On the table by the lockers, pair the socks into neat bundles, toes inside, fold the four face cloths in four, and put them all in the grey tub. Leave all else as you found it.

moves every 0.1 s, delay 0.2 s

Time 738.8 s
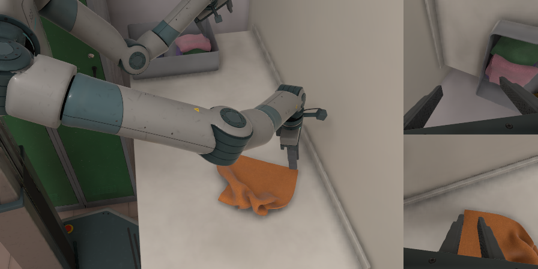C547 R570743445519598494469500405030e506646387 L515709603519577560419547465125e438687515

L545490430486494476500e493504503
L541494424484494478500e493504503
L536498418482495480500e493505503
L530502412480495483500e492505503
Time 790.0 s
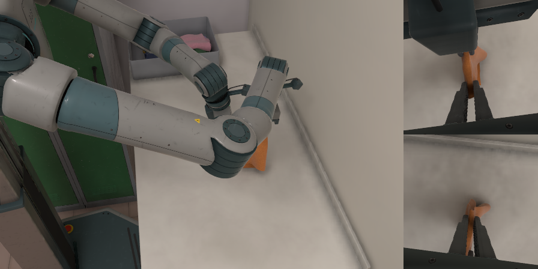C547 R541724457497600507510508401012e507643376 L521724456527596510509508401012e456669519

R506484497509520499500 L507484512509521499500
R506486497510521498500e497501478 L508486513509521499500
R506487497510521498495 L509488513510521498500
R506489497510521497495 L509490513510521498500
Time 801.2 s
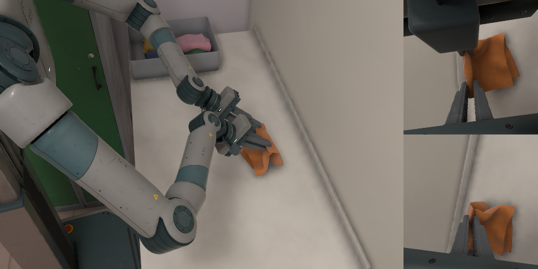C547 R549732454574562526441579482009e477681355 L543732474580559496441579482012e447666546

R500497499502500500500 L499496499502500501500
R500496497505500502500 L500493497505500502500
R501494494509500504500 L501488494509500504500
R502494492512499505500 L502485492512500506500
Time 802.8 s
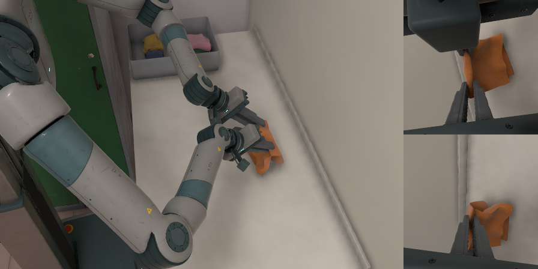C547 R550730450568561541433575498009e474677344 L544725469574567510433574499012e458657536

hold
hold
hold
hold
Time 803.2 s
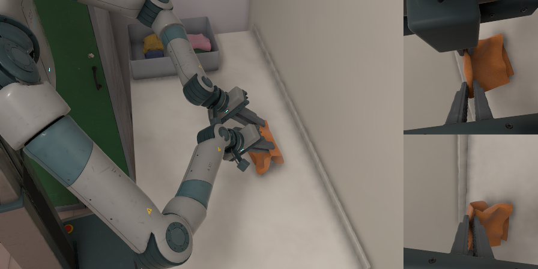C547 R550730450568561541433575498009e475677344 L544725469574567510433574499012e458657536

hold
R497501500 L496501500500499501500
R495504499499500502500 L494504499500499502500
R491508497499500503500 L490508498499499503500
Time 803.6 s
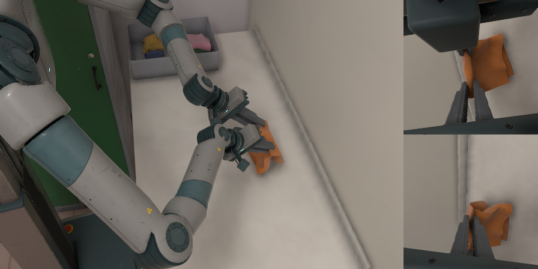C547 R550730450568561541433575498009e475677344 L544725469574567510433574499012e458657536

R488510496498499504500 L488510497498499504500
R485512496498499505500 L485512497497498505500
R483511496497499506500 L484512497497498506500
R484510496496499506500 L484511497496498506500
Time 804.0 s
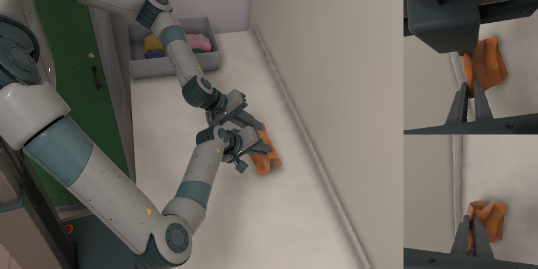C547 R547733449565564540431572496009e474677343 L541728468571570510430571497012e458659535

R485508496496499505500 L485509497496499505500
R488506497496499504500 L488507498496499504500
R490504498497499504500 L490505500
hold
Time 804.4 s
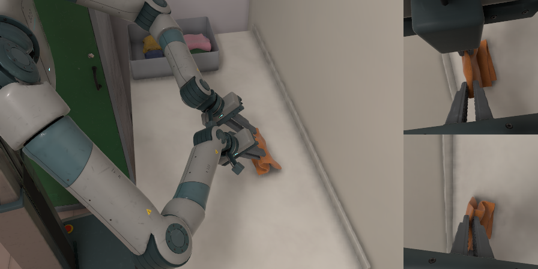C547 R542736448561570539427568493009e474677342 L536732467566575508426567493012e456661536

hold
hold
L498499501
hold
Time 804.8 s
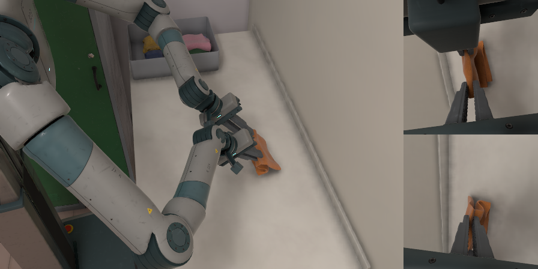C547 R541737448559572538425566492009e475676342 L535733467565575507425566492012e456661536

hold
R502499502499500498500 L502499503499500499500
R506499504498500497500 L505500505499500497500
R511499507497501495500 L511501509498500495500
R515499509497501493500 L514502511497501493500
R517499511496501492500 L517504512496501492500
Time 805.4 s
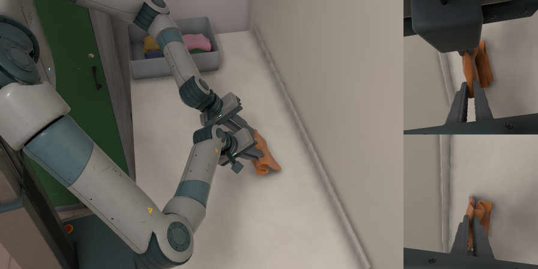C547 R542737448560571537427567491009e475676343 L536733467566574507426567491012e455661537

R517500511496501492500 L517505512496501492500e492505508
R517500511495501492500e507503521 L517505512496501492500e493505507
R516501510495501492500 L516506512496501492500e492506506
R516502510495501492500 L515508512495501492500e491508504
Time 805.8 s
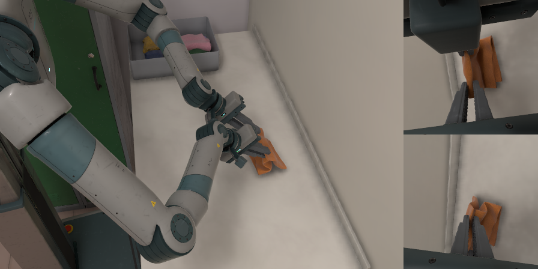C547 R549738452567567533433573488009e477679350 L543735471573568502432573488012e452663539

R515504510495501493500 L515510511495500493500
R513506509496500494500 L513511510495500494500
R511506508496500494500 L512510509496500495500
R509505506497500495500 L508509507497500496500
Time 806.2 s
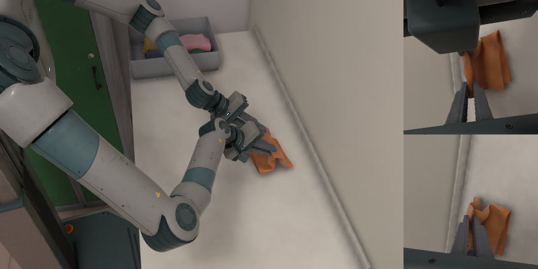C547 R554739455571564529438577485009e478679355 L548738474577563499437576485012e450665540

R506504504 L506506505498500497500
R503502503498500498500 L503503504
L501501502499500499500
L499500501
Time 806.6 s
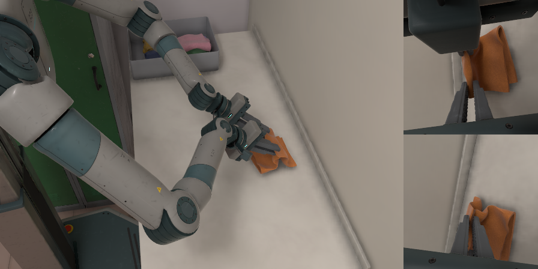C547 R557741457574561527441579483009e478681360 L551741476580560497440578482012e448668540

hold
hold
R499499499499500502500 L498499500499500502500
R499498499498500505500 L498499500498500505500
R498498499497500509500 L498498500497500509500
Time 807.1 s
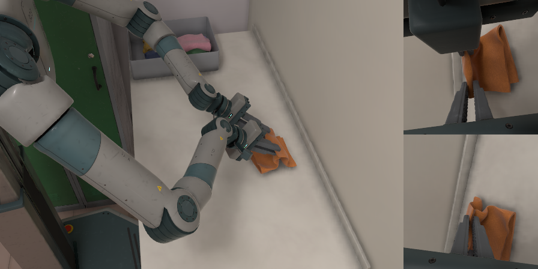C547 R557741457574562526441579482009e478681361 L551741476580560496441578482012e448668540

R498498499496500512500 L497498500496500513500
R497498499495500515500 L497497500495500515500
R497498499494500516500 L496498500495500516500
R496498499494500516500 L496498500495500516500
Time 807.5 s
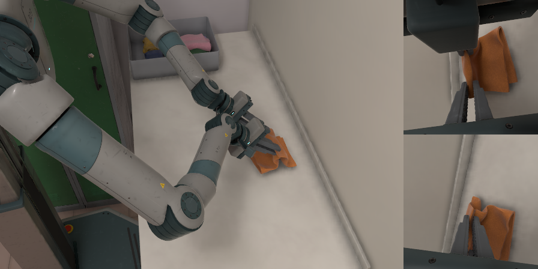C547 R557741457569568525435573480009e481678362 L551741476575566494435573480012e450665541

R496498499494500516500 L497498500495500517500
R496498499494500517500 L497498500494500517500
R496498499494500517500 L496498500494500517500
R496498499494500517500 L496498500495500516500
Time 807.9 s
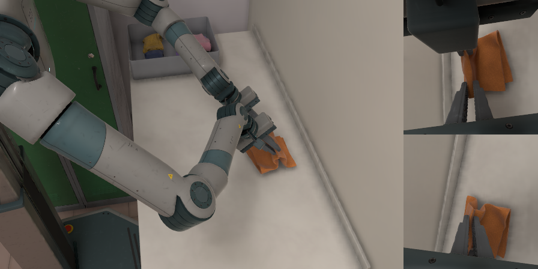C547 R557741457556580521423560477008e487673365 L551741476562578491423559476012e455658541

R496499499494500517500 L496498500495500516500e516480490
R496499498494500517500 L496498500495500516500
R497498499494500516500 L497498500495500516500
R497498499495500515500 L497498499495500515500
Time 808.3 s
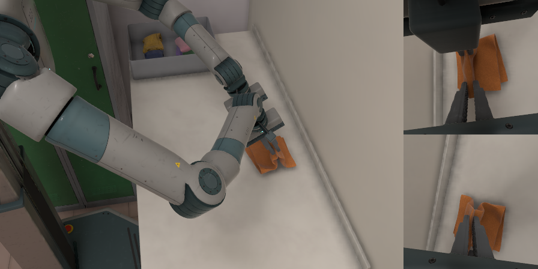C547 R556741457540590516414543473008e492668369 L550741476547587486413542474012e460651540

R497498499495500514500 L497498499495500514500
R497498499496500511500 L497498500496500511500
R497498499497500508500 L497498500497500508500
R497499499498500505500
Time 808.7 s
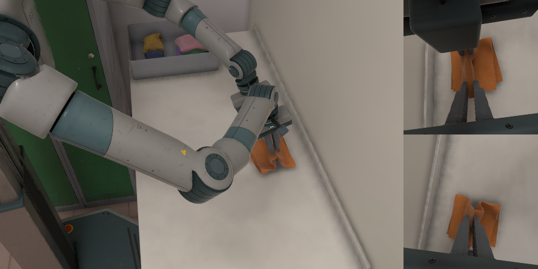C547 R555741456524597511408526472008e496664376 L549741476531593481407525472012e464647536

hold
hold
L498499500
hold
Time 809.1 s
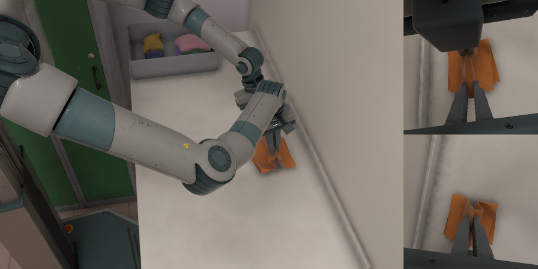C547 R555741456516598509406518471008e497662379 L549741476524595478406518471012e465647533

hold
L498499500500500500510
L498499500500500500507
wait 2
L499498500500500500512
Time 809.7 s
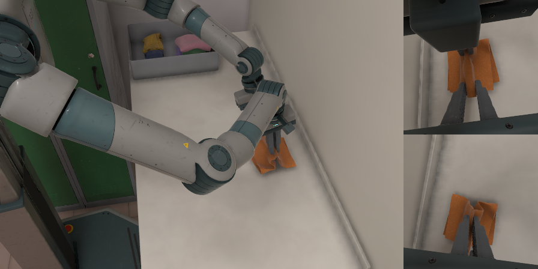C547 R555741456516598509406518471008e497662379 L549741476524595478406518471020e465647533

hold
hold
hold
hold
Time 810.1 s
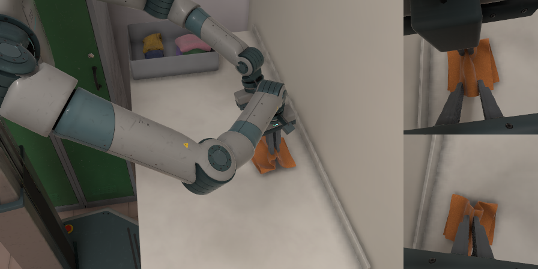C547 R555741456516598509406518471008e497662379 L549741476524595478406517471031e465647533

hold
R499498501500500500517 L498499500500500500504
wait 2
R498499500
R498499500500500500515 L498499500500500500504
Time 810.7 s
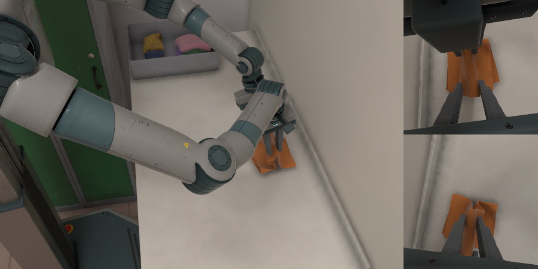C547 R555741456516598509406518471025e497662379 L549741476524595478406517471035e465647533

hold
hold
hold
hold
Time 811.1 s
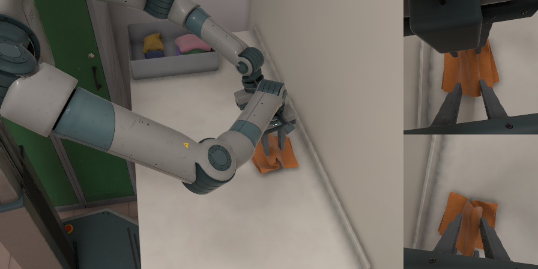C547 R555741456516598509406518471040e497662379 L549741476524595478406517471039e465647533

hold
hold
hold
R499490499499500501500 L498489501500500501500
R499482498499500502500 L498481501500500502500
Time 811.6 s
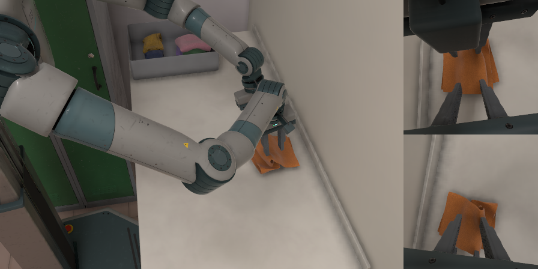C547 R555741456516598509406518471040e497662379 L549741476524595478406517471039e465647533

R499475498499499503500 L498475502499499502500
R498475499498499504505 L496475501499498503505
R500479500498496504500 L495480500498495502500
R501485501497493503508 L494485499498493502503
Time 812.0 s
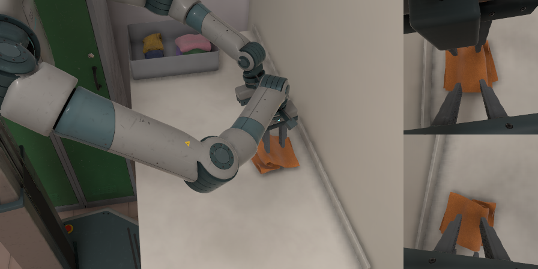C547 R555735455513599508406515470040e499659379 L549734476522595478406515470044e465644535

R502491502497489502500 L493491498498489501500e500495505
R503493503496486502511 L493492497497486501503
R505494503496483501500 L492494496497482501500
R506494503496480501503 L491494496496480502503
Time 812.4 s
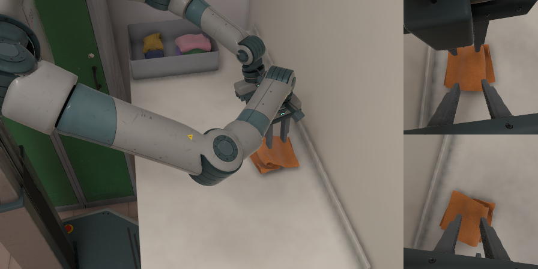C547 R556731456510599506408511462040e501657381 L547731475522595478408513462051e465642537

R506495504496478500500 L490495495496478502500
R506496504495477500503 L490496495496477501503
R506496504495476500500 L491497494496477501500
R506496504495476499503 L491497494496477501503
